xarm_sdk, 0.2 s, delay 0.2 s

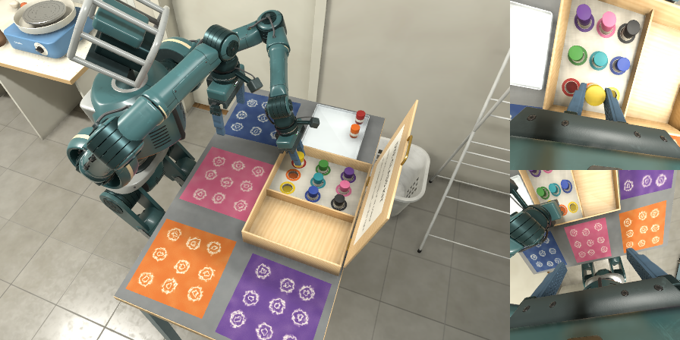R 352 -24 404, 0 0 -100, 0 -100 0, 110. L 498 123 125, 33 0 -94, 0 -100 0, 32. Base. Camera 710 -641 1091, -27 55 -79, 92 38 -5
right.set_servo_cartesian([351.7, -23.6, 404.3, -179.9, 0.0, -0.1])
right.set_gripper_position(850)
left.set_servo_cartesian([497.5, 123.3, 124.9, 179.9, -19.3, 0.0])
left.set_gripper_position(244)
base.move(0.0, 0.0, 0.0)

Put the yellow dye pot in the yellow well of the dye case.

right.set_servo_cartesian([351.6, -23.4, 404.6, -179.9, 0.0, 0.0])
left.set_servo_cartesian([485.0, 74.4, 115.9, 179.7, -19.3, 0.0])
left.set_gripper_position(182)
base.move(-0.1, 0.0, 0.0)
